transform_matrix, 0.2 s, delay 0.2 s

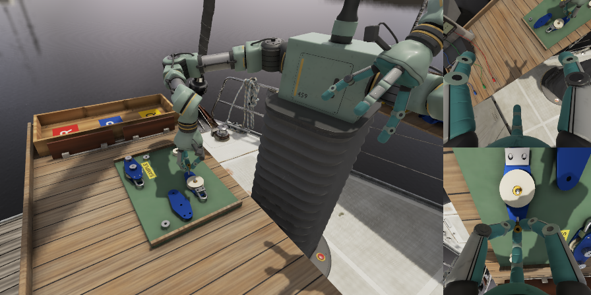R 438 -248 917, 1 0 -100, 64 -77 1, 9, tips 0 -12 145, 12 6 145, -11 6 145. L 358 182 1256, 52 -28 -81, -39 -92 7, 142, tips 0 82 147, 71 -41 147, -71 -41 147. Base. Camera 870 279 1465, -62 -54 -57, -68 73 5
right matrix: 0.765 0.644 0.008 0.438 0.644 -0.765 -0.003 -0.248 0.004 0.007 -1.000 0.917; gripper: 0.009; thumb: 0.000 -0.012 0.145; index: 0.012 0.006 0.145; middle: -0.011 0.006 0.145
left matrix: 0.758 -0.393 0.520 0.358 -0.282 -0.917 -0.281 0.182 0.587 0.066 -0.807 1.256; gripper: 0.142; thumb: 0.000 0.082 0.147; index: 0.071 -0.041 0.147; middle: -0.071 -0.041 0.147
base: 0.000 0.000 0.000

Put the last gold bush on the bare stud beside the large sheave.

right matrix: 0.766 0.643 0.008 0.439 0.643 -0.766 -0.002 -0.247 0.005 0.007 -1.000 0.914; gripper: 0.000; thumb: 0.000 -0.002 0.141; index: -0.004 -0.003 0.137; middle: 0.003 0.000 0.137
left matrix: 0.758 -0.393 0.520 0.357 -0.282 -0.917 -0.281 0.182 0.588 0.066 -0.806 1.256
